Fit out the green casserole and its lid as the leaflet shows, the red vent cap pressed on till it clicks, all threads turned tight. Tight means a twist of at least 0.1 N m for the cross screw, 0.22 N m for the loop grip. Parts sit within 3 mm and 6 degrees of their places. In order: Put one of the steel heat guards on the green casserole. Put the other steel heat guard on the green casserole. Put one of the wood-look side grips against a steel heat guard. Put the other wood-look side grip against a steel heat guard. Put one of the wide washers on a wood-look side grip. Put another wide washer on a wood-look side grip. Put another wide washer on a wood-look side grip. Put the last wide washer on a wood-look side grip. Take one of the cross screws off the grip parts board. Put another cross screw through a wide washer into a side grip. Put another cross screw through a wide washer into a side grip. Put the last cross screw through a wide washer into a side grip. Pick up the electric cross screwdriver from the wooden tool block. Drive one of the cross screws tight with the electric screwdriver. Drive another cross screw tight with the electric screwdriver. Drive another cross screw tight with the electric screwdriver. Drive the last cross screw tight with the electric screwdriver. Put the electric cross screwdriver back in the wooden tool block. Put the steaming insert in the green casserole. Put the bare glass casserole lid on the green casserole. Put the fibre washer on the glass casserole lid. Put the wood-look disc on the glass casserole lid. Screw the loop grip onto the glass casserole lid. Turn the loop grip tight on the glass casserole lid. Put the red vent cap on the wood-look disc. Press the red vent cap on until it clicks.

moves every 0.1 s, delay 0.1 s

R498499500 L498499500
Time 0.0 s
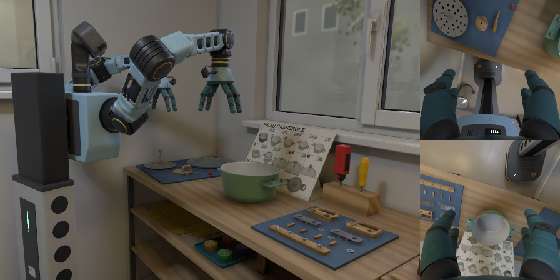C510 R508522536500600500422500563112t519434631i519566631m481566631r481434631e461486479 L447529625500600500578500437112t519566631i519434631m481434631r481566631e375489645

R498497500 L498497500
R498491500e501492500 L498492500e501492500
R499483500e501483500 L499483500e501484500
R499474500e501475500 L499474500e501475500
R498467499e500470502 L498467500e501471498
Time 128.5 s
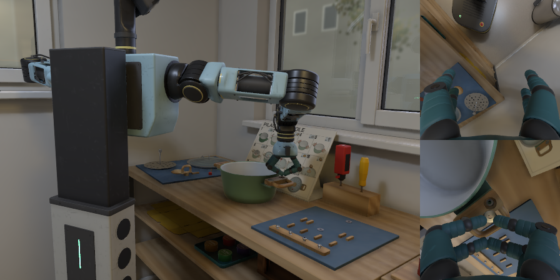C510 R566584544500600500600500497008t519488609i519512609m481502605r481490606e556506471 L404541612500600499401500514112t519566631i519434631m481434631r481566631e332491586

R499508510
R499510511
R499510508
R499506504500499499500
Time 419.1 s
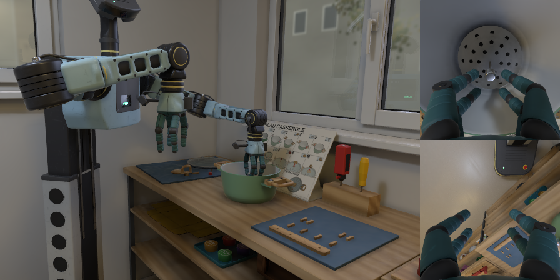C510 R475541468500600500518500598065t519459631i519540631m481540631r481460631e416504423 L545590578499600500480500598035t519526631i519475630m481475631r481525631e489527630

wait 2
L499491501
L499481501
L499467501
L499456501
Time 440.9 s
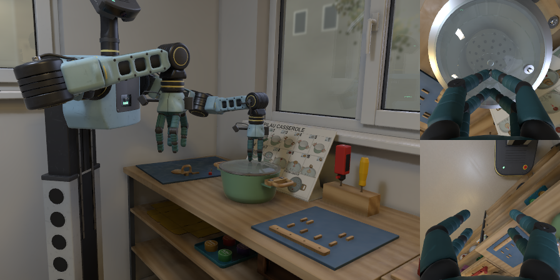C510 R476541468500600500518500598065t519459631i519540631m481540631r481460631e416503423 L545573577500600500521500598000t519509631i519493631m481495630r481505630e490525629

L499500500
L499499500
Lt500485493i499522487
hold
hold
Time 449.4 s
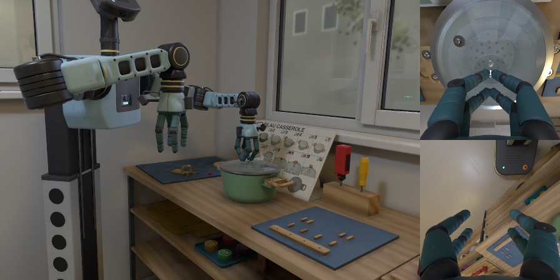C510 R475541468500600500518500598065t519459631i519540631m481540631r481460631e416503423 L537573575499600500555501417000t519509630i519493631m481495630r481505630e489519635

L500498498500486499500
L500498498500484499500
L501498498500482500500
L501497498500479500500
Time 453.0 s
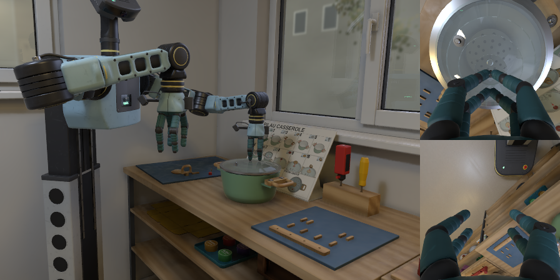C510 R475541468500600500518500598065t519459631i519540631m481540631r481460631e416503423 L545572577500600499521501598000t519509630i519493631m481495630r481505630e490524630

hold
hold
hold
hold
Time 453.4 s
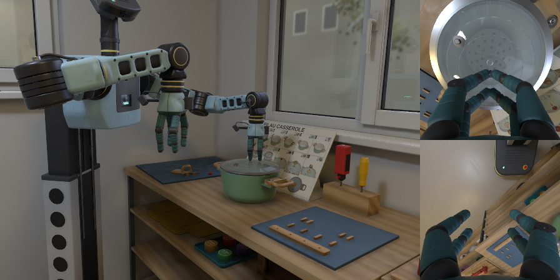C510 R475541468500600500518500598065t519459631i519540631m481540631r481460631e416503423 L545572577500600499521501598000t519509630i519493631m481495630r481505630e490524630

hold
hold
L498498500500499501500
L498498501500498501500
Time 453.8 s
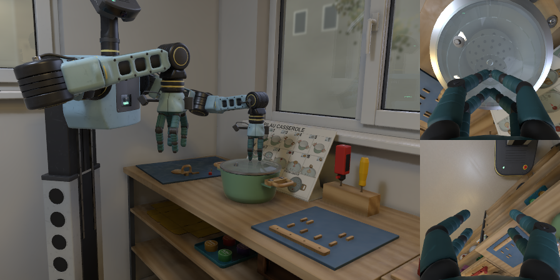C510 R475541468500600500518500598065t519459631i519540631m481540631r481460631e416503423 L545572577500600499521501598000t519509630i519493631m481495630r481505630e490524630

L499499501500497500500
L499499501500496500500
L499499501
L499499501
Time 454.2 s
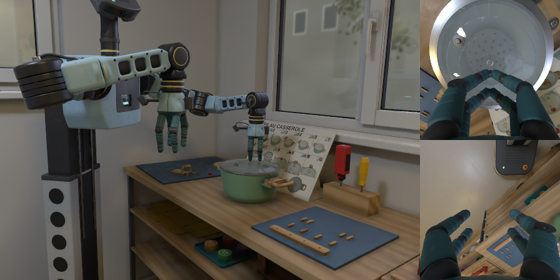C510 R475541468500600500518500598065t519459631i519540631m481540631r481460631e416503423 L545573577500600499517501598000t519509630i519493631m481495630r481505630e490525630

L499500501
hold
L498500501
L498500501
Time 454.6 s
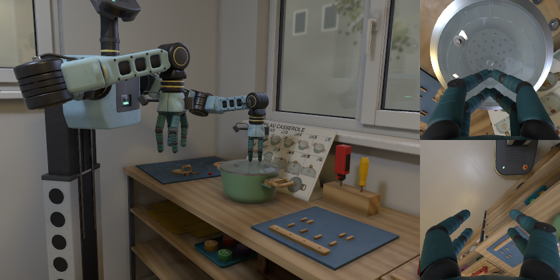C510 R475541468500600500518500598065t519459631i519540631m481540631r481460631e416503423 L545573577500600499517501599000t519509630i519493631m481495630r481505630e490525630

hold
hold
L499498500
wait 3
L499500501t500493497i500511495m500510495r500490495
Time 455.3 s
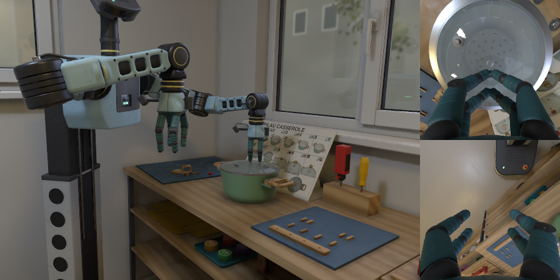C510 R475541468500600500518500598065t519459631i519540631m481540631r481460631e416503423 L545574577500600499517501599000t519509630i519493631m481495630r481506630e490525630

Lt500501500i500501500m500499500r500499500
Lt500502500i500498500m500498500r500502500
Lt500504500i500496500m500496500r500504500
Lt500509500i500490499m500490500r500510500
Lt500509500i500489499m500490500r500510500
Lt500505501i500492500
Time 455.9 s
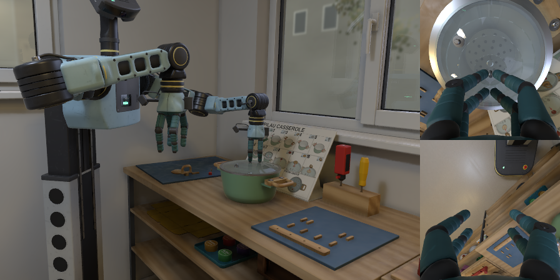C510 R475541468500600500518500598065t519459631i519540631m481540631r481460631e416503423 L545574577500600499517501599013t519515631i519487631m481488631r481511630e490525630

Li500497500r500505500
Lm500498500
Lr500502501
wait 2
L499492500
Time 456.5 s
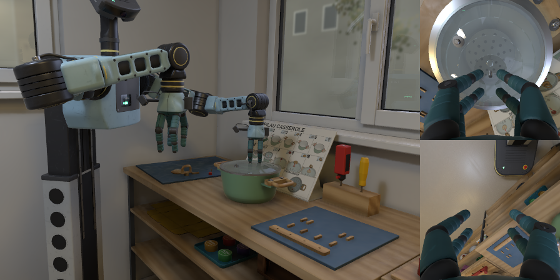C510 R475541468500600500518500598065t519459631i519540631m481540631r481460631e416503423 L545574577500600500517501599021t519518631i519481631m481482631r481519631e490525630

L499486500
L499486500
hold
hold
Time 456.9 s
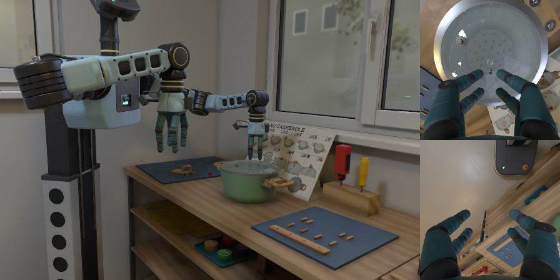C510 R475541468500600500518500598065t519459631i519540631m481540631r481460631e416503423 L545570577500600500517500599021t519518631i519481631m481482631r481519631e490524630

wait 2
Lm500499501
Lt500507502i500493503m500493503r500506502
Lt500522504i500478505m500477505r500522504
Lt500537502i500464503m500463502r500537502
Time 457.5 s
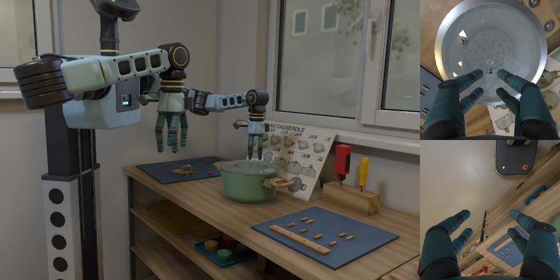C510 R475541468500600500518500598065t519459631i519540631m481540631r481460631e416503423 L545570577500600500517501599034t519525634i519476633m481476633r481524633e490524630

Lt500539498i500460498m500460498r500541498
Lt500529496i500469496m500469496r500531496
Lt500515496
hold
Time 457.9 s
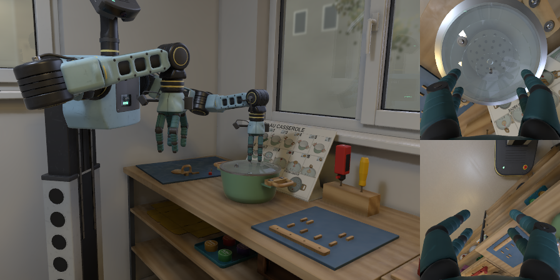C510 R475541468500600500518500598065t519459631i519540631m481540631r481460631e416503423 L545570577500600500517501599111t519565632i519437632m481437632r481563632e490524630

hold
L497493510500497500500t500494500i500505499m500505499r500495499
L494487521500493500500t500488500i500511499m500512499r500489499
L489487544500487500500t500488500r500489500
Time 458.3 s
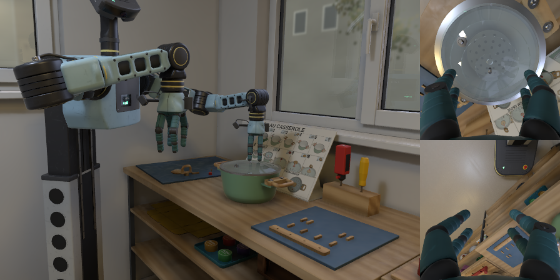C510 R475541468500600500518500598065t519459631i519540631m481540631r481460631e416503423 L545569579500600500514500599105t519560631i519439631m481439632r481561631e489523632

L485492565500483500500t500489500i500511500m500511500r500489500
L482498581500480500500t500489500i500512500m500511500r500488500
L480500588500479500500t500488495i500512496m500512496r500488498
L479501590500478500500t500489490i500512492m500511493r500489493
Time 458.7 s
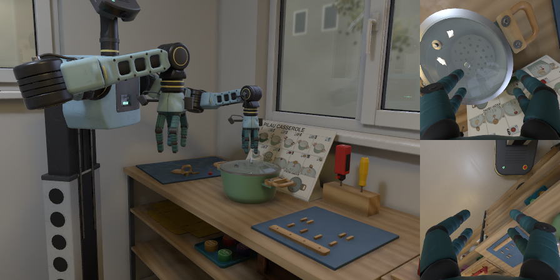C510 R475541468500600500518500598065t519459631i519540631m481540631r481460631e416503423 L540567601501600499495501600077t519546631i519453631m481452631r481548631e480522649

L479502590500478501500t500484483i500515485m500514486r500487486
L479502590501478501500t500486485i500516484m500516484r500484483
L479502589501479501500t500488488i500513486m500513486r500486485
L479503589501479500500t500496495i500509490m500510489r500490489
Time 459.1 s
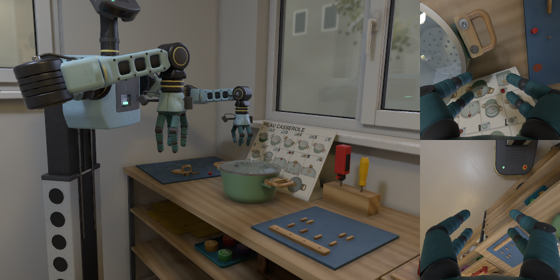C510 R475541468500600500518500598065t519459631i519540631m481540631r481460631e416503423 L535568630500600499471501596042t519528613i519470615m481470616r481531616e465515664

L479506588500479500500t500498497i500503496m500503496r500496496
L480515587500478500500t500499498i500502497m500502497r500498497
L482524583501478500500t500498499i500502500m500501500r500498500
L490536576501478500500t500496498i500506497m500506497r500494497
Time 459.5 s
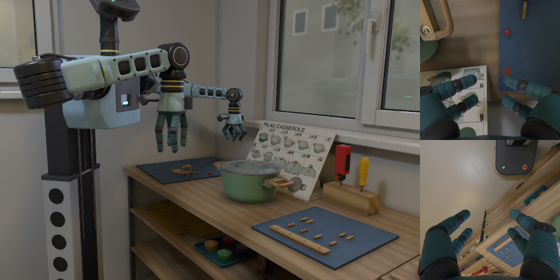C510 R475541468500600500518500598065t519459631i519540631m481540631r481460631e416503423 L529572658500600499449501586035t519526610i519474610m481474611r481526611e454507671

L500547566501479500500t500498499i500502499m500502499r500498499
L512559546501479500500t500496498i500505497m500506497r500495497
L520566526501479500500t500502500i500497500m500498500r500502500
L517564509501482500500t500502501i500497501
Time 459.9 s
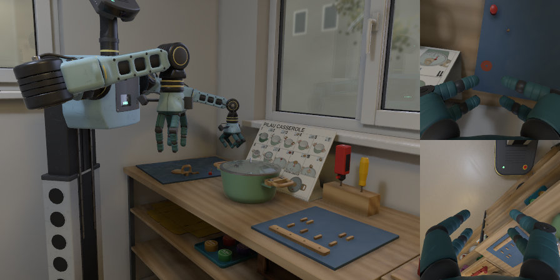C510 R475541468500600500518500598065t519459631i519540631m481540631r481460631e416503423 L531589676500600498430501571028t519522608i519478608m481478609r481522609e458514669

L510554501502486500500
L503535498502491499500r500502501
L500518497
hold
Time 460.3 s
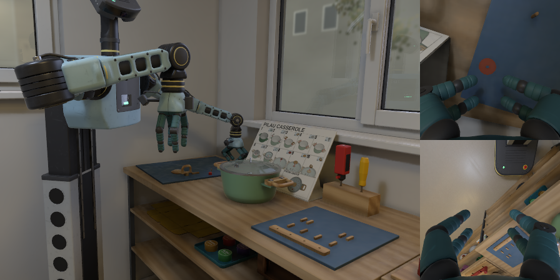C510 R475541468500600500518500598065t519459631i519540631m481540631r481460631e416503423 L534603676500600499421500562034t519525610i519475610m481475609r481525610e463522664

hold
L500500499
hold
hold
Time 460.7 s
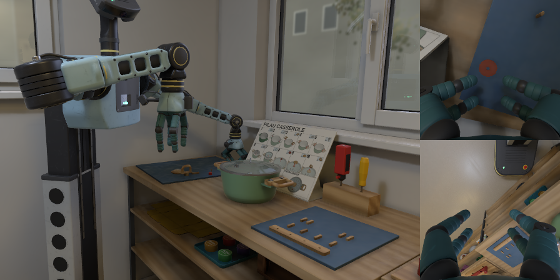C510 R475541468500600500518500598065t519459631i519540631m481540631r481460631e416503423 L534604676500600500421500561034t519525610i519475610m481475609r481525610e463522663

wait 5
L499505499500496500500
L499510499500492500500
L499517500500487500500
L499520499500485500500
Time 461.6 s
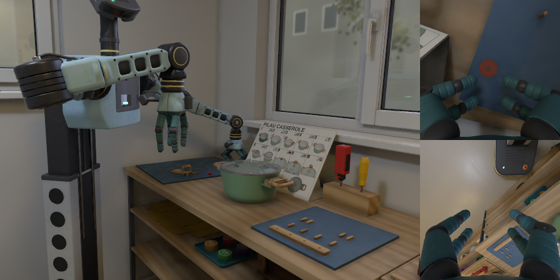C510 R475541468500600500518500598065t519459631i519540631m481540631r481460631e416503423 L534605676500600500418500557034t519525610i519475610m481475609r481525610e464524662

L499519500
L499516499500493500500
L498512500
L499509499
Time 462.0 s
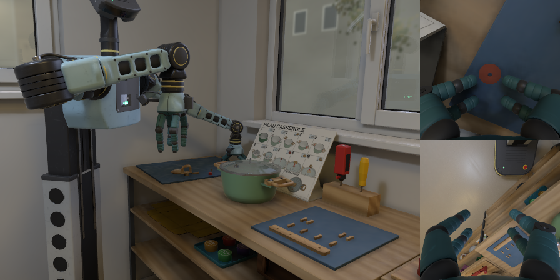C510 R475541468500600500518500598065t519459631i519540631m481540631r481460631e416503423 L534612676500600499412500547034t519525610i519475610m481475609r481525610e465527660

L499505500
hold
hold
Lt500501500
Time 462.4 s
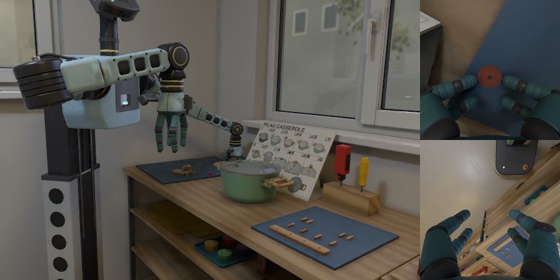C510 R475541468500600500518500598065t519459631i519540631m481540631r481460631e416503423 L534613676500600500412500547034t519525609i519475610m481475609r481525609e466528659

Lr500501500
hold
Lr500501501
L499502500
L499503500t500495500i500505500m500505500r500495500
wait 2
L499502500t500495500i500505500m500505500r500495500
Lt500495500i500505500m500505500r500495500
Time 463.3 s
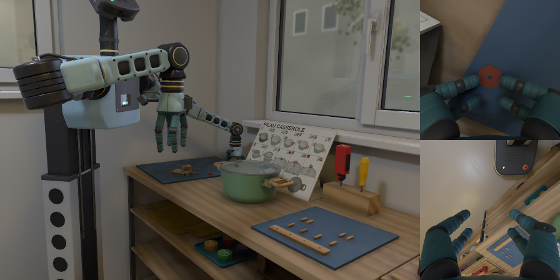C510 R475541468500600500518500598065t519459631i519540631m481540631r481460631e416503423 L534613676500600500412500547025t519520609i519479609m481480609r481521609e466528659

L499502500t500495500i500505500m500505500r500495500
L499503500t500500501i500501500m500505500r500495500
Lm500505500r500495500
Lt500500499i500500499m500505500r500495500
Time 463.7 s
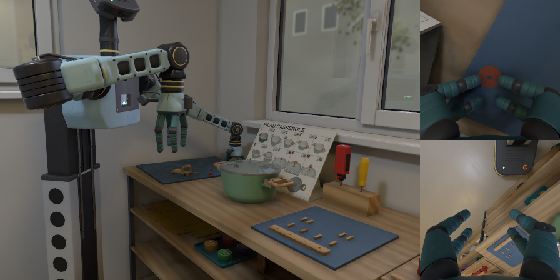C510 R475541468500600500518500598065t519459631i519540631m481540631r481460631e416503423 L534613676500600499412500547022t519518609i519480610m481485609r481515609e466528659

Lm500505500r500495500
L499502499m500505500r500495500
L499502499m500505500r500495500
Lt500500501m500505501r500496501
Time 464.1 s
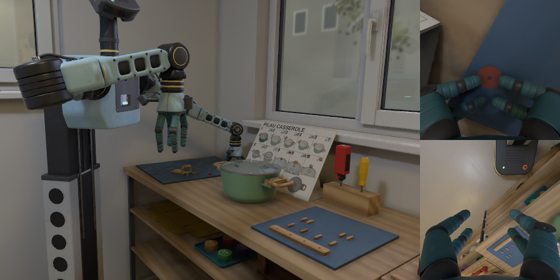C510 R475541468500600500518500598065t519459631i519540631m481540631r481460631e416503423 L534613676500600499412500547022t519519608i519480608m481491609r481509609e466528659

Lr500495501
L499503500t500499500i500501500m500501499r500499499
L499503500t500497499i500505498m500503497r500497497
Lt500496498i500506497m500504496r500496496
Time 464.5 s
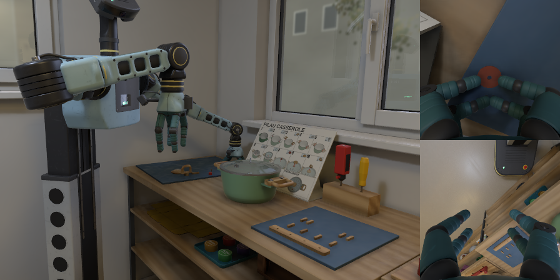C510 R475541468500600500518500598065t519459631i519540631m481540631r481460631e416503423 L534613676500600500412500547022t519518608i519480608m481494609r481507609e466528659

Li500506498m500504497r500496497
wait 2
L499494500
L499482500501501500500
L500461500501505500500
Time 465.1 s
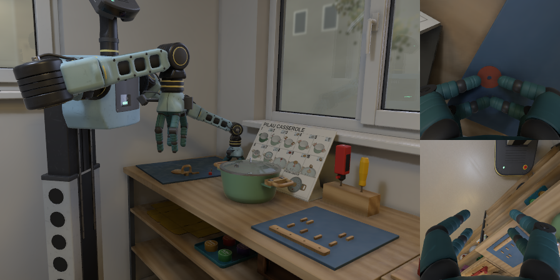C510 R475541468500600500518500598065t519459631i519540631m481540631r481460631e416503423 L534613676500600499412500547022t519518608i519480609m481494608r481506608e465527660

L498441500500509500500
L489429498500513500500
L481425494500516500500
L479432478500517500500
